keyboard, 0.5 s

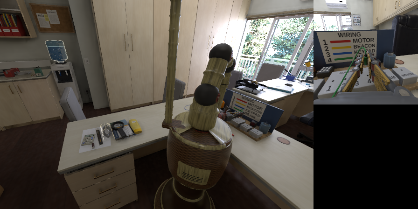R 723 578 957, 96 0 26, 26 -1 -96, 11. Base. Camera 712, 1 46 89, 100 -1 0

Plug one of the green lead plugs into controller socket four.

> d7 f20 w1 x11
